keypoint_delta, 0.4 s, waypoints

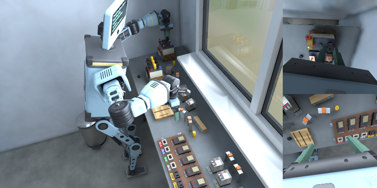R 40 909 871, 0 100 1, 23 1 -97, 110. L 91 948 1855, 0 100 0, 100 0 3, 24. Base. Camera 1113, -10 65 75, 99 15 0

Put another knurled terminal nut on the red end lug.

R500500500 L501500500515500501485500501 B500500500
